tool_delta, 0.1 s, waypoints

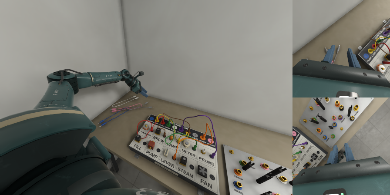R 381 350 9, 23 97 12, 44 1 -90, 22. L -3 382 610, 65 74 16, 13 9 -99, 40. Base. Head 40 34. Camera 537, 0 56 83, 100 0 0

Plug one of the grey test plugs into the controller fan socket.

R501500501 L467464533522513471500 B500500501 E499500
